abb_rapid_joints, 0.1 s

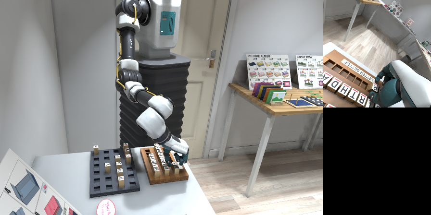R joints 25 14 71 51 -85 -74, 503 -236 33, 1 4 -100, 35 94 4, 16, tips 15 25 124, 15 69 126, 6 43 74, -10 40 66, -21 39 59. Torso joints 460. Base. Camera 1031 -716 578, -73 55 -41, 57 82 7
MoveAbsJ [25.2,14.3,70.6,50.8,-85.2,-73.8], vmax, fine, tool0;
g_MoveTo 16.1;
Set_thumb [15.2,24.8,124.4];
Set_index [14.9,68.7,125.9];
Set_middle [6.2,43.1,73.7];
Set_ring [-9.8,40.3,65.5];
Set_little [-21.5,39.2,59.1];
Set_torso [459.8];
Set_base [0.0,0.0,0.0];

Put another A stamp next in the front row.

MoveAbsJ [25.0,14.7,73.0,51.0,-86.5,-72.2], vmax, fine, tool0;
g_MoveTo 16.2;
Set_thumb [15.3,24.6,124.4];
Set_index [14.7,68.2,125.8];
Set_middle [6.0,43.2,74.4];
Set_ring [-9.8,40.3,66.2];
Set_little [-20.9,38.8,59.2];
Set_base [-0.1,0.0,0.0];
